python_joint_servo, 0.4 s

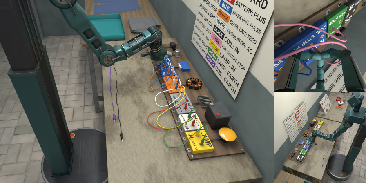R joints -14 21 93 5 -103 -25, 579 185 78, 59 51 -62, 47 41 78, 1, tips 0 -5 134, 9 5 138, -9 5 138. Torso joints 698. Base. Camera 233 -894 755, 13 75 -65, 99 -14 3
arm.servo_j([-0.238, 0.360, 1.623, 0.093, -1.803, -0.441])
arm.gripper.move(0.001)
arm.move_thumb(0.000, -0.005, 0.134)
arm.move_index(0.009, 0.005, 0.138)
arm.move_middle(-0.009, 0.005, 0.138)
torso.move(0.698)
base.move(0.000, 0.000, 0.000)

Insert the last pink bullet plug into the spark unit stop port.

arm.servo_j([-0.239, 0.357, 1.587, 0.091, -1.774, -0.443])
arm.move_thumb(0.000, 0.004, 0.128)
arm.move_index(-0.009, -0.006, 0.121)
arm.move_middle(0.010, -0.006, 0.120)
